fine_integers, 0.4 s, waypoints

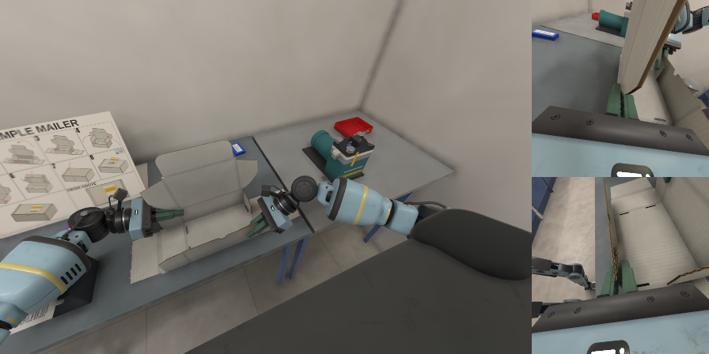R 437 -88 820, -1 81 -59, 100 1 1, 8. L 571 94 845, 0 -96 -27, -100 -1 1, 3. Base. Camera 178 -31 1334, 63 -27 -73, -39 -92 0
43723,-8787,82026,-16431,-16747,-8424,810,57109,9401,84547,14188,-13950,10580,264,0,0,0

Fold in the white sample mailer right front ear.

43774,-8908,82028,-16388,-16776,-8409,2211,57007,9216,84531,14136,-13968,10557,7,-2,1,0
